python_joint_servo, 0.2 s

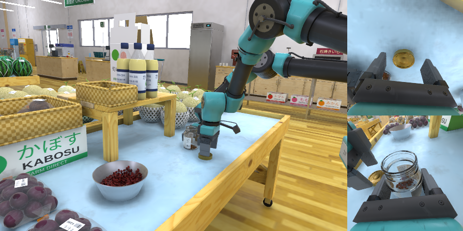R joints 21 73 62 61 75 42, 698 -235 42, 17 97 -19, 98 -18 0, 69. L joints -34 74 87 -30 35 59, 598 -163 41, 0 0 -100, 3 100 0, 82. Camera 367 709 403, 40 -88 -25, -91 -42 4
right.servo_j([0.369, 1.271, 1.086, 1.072, 1.306, 0.736])
right.gripper.move(0.069)
left.servo_j([-0.587, 1.292, 1.516, -0.529, 0.603, 1.033])
left.gripper.move(0.082)

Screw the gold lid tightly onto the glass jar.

right.servo_j([0.369, 1.271, 1.086, 1.071, 1.305, 0.733])
right.gripper.move(0.059)
left.servo_j([-0.575, 1.331, 1.461, -0.525, 0.614, 1.014])
